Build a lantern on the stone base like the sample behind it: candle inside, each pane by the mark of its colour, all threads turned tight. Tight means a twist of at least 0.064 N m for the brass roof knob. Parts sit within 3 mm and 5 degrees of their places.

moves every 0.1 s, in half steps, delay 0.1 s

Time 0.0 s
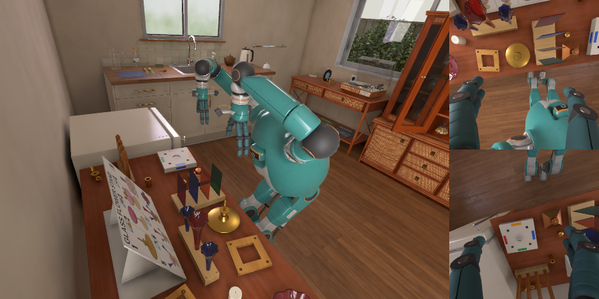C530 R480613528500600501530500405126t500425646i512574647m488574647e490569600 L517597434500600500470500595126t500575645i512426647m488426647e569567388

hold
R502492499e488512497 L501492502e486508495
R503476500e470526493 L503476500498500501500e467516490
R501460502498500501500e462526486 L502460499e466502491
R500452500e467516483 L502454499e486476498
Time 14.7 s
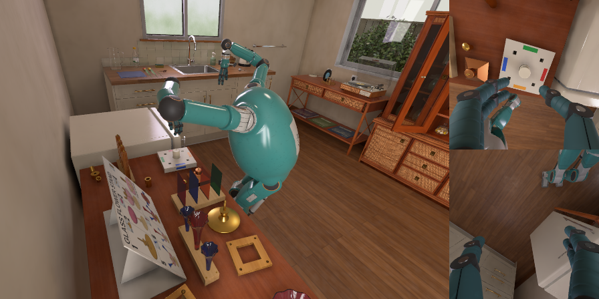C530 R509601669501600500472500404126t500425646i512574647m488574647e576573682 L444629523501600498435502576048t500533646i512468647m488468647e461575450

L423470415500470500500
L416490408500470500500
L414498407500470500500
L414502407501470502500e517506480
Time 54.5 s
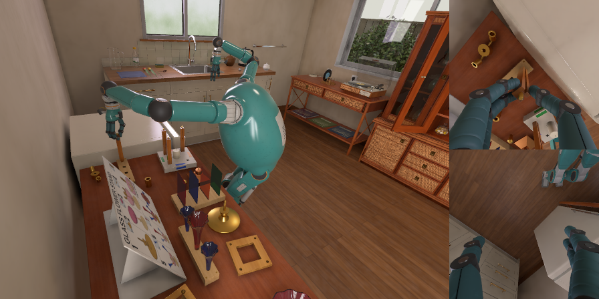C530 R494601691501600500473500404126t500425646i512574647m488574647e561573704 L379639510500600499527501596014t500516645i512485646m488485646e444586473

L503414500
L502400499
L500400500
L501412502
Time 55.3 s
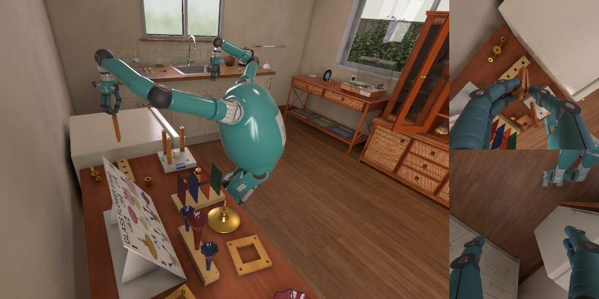C530 R494601692501600500473500404126t500425646i512574647m488574647e561573704 L379607510500600499526501596014t500516645i512485646m488485646e443575480

hold
hold
hold
B500500506
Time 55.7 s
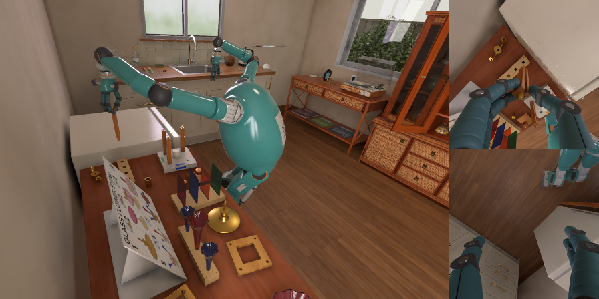C530 R494601691501600500473500404126t500425646i512574647m488574647e561573704 L379606510500600499526501596014t500516645i512485646m488485646e443574480

B499499516
B499497528
B499496538
B498495548
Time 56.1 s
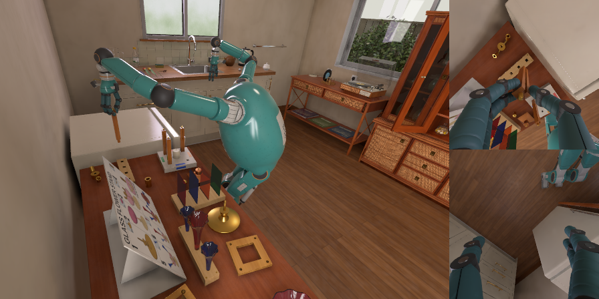C530 R488601689501600500479500402126t500425646i512574647m488574647e551573706 L383606501500600499521501598014t500516645i512485646m488485646e450574474

B498494558
B498494565
B498493571
B497493575
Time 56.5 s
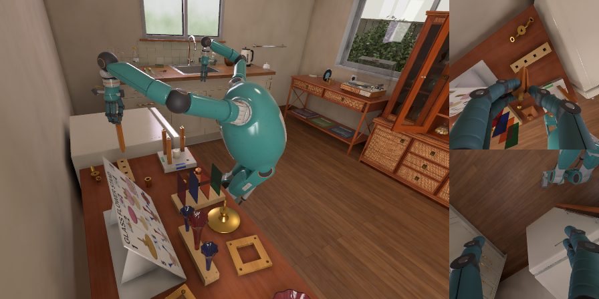C530 R472601681501600500494500400126t500425646i512574647m488574647e534573708 L397606479500600499506501600014t500516645i512485646m488485646e465574464

B497492579
B498492580
B498492579
B498493576
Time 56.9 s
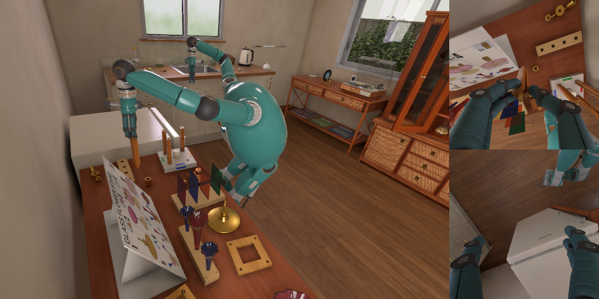C530 R450601664501600500517500401126t500425646i512574647m488574647e504573705 L424606451500600499482501598014t500516645i512485646m488485646e494574451

B498493572
B498494566
B498494559
L500500500 B498495550
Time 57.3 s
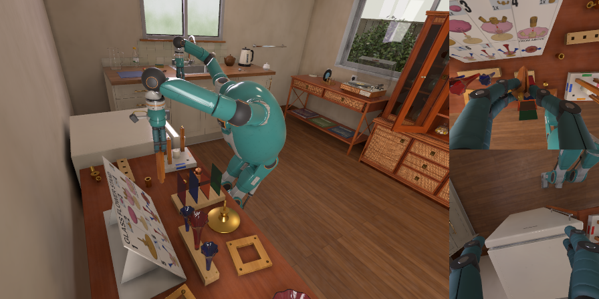C530 R432601642501600501540500408126t500425646i512574647m488574647e473573693 L457606429500600499460501591014t500516645i512485646m488485646e528574446

B498496541
B499497530
B500498519
hold
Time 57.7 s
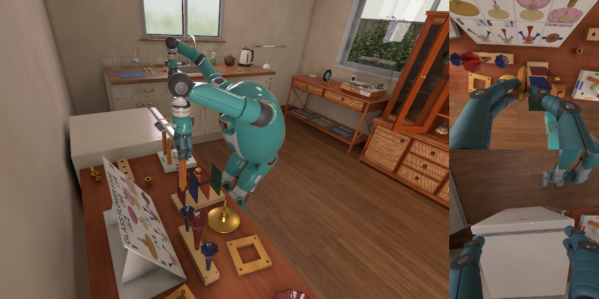C530 R425601631500600501550500413126t500425646i512574647m488574647e462573687 L474606421500600499450501586014t500516645i512485646m488485646e540574446

hold
hold
hold
hold
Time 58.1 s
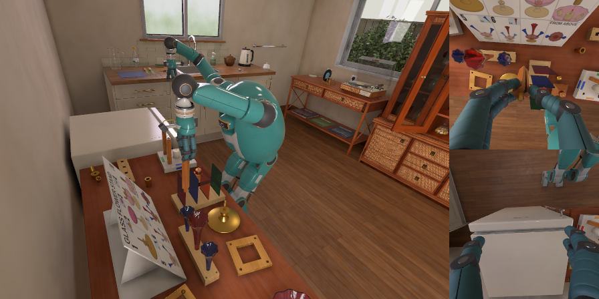C530 R425601630500600500550500414126t500425646i512574647m488574647e462573687 L475606421501600499449501586014t500516645i512485646m488485646e540574446

hold
L500480513500496500500
L497462532500492500500e501468512
L491460567500488500500e509456516
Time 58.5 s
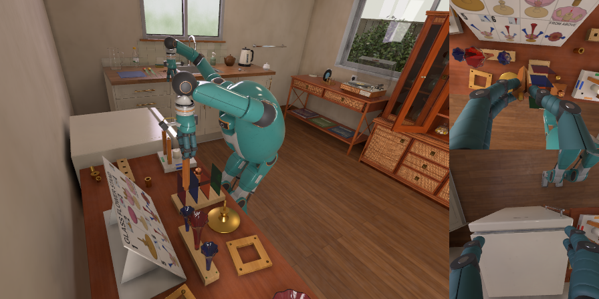C530 R425601630500600500550500414126t500425646i512574647m488574647e462573687 L475604423501600499447501585014t500516645i512485646m488485646e540573446

L489472601500484500500
L488488620500482500500
L487496625502480499500
L485500626502480499500
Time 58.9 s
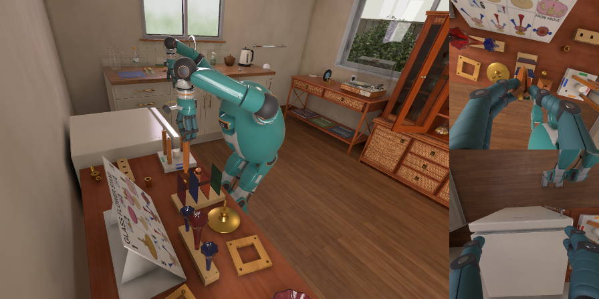C530 R425601630500600500550500414126t500425646i512574647m488574647e462573687 L472599448501600499436501577014t500516645i512485646m488485646e542566449

L484498628502480499500
L487498628502480499500e472478519
L487500628502480499500e467472525
L485500626500480500500
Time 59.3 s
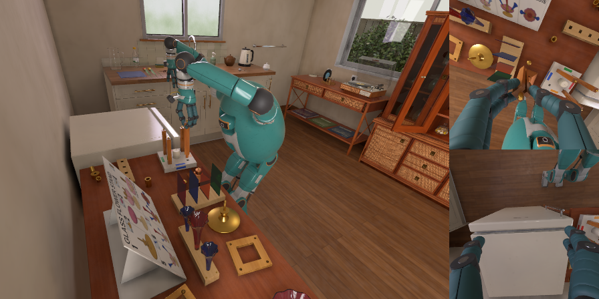C530 R425601630500600500550500414126t500425646i512574647m488574647e462573687 L469599472501600499427502568014t500516645i512485646m488485646e538564451

L484500628500480500500
L484500628503480500500
L485504626503480500500
L487520618500480500500e448478547
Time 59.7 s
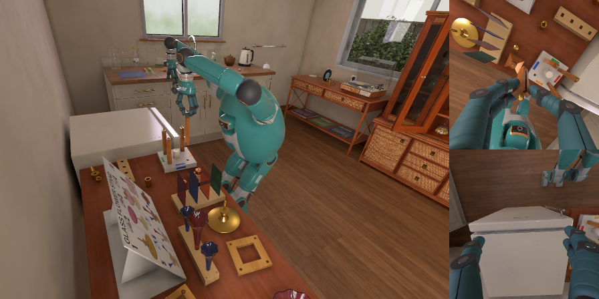C530 R425601630500600501550500414126t500425646i512574647m488574647e462573687 L466599499501600499418501557014t500516645i512485646m488485646e527558458

L487544605500480500500e453484543
L491578574502480499500e460508523
L494604542502480499500e464538499
L496614515501480502500
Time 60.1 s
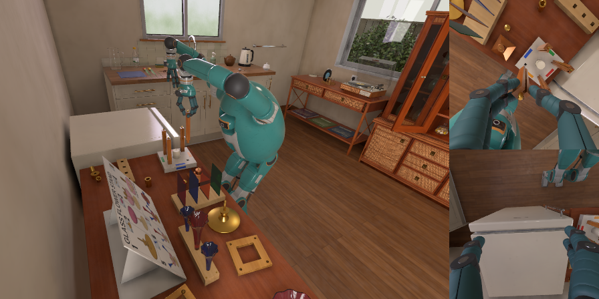C530 R425601630500600500550500414126t500425646i512574647m488574647e462573687 L464611519502600499410502544014t500516645i512485646m488485646e517556467

L497608502501482502500
L500584500500488500500
L500558500500494500500
L500528500
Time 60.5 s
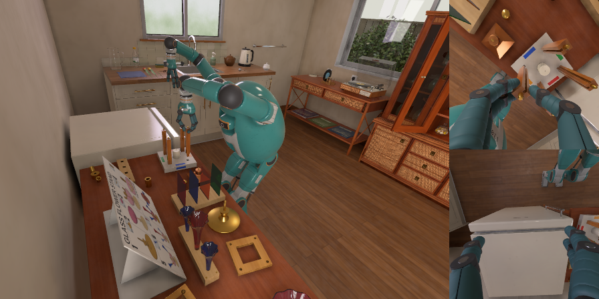C530 R425601630500600500550500414126t500425646i512574647m488574647e462573687 L463633520502600499406502534014t500516645i512485646m488485646e511566464

hold
hold
hold
L499504498500498500500
L499510498
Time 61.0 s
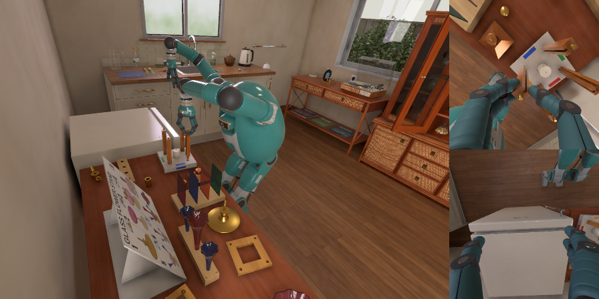C530 R425601630500600500550500414126t500425646i512574647m488574647e462573687 L463634520502600500406502534014t500516645i512485646m488485646e511567464

L500516500
L500522500
L500526500
L500526500
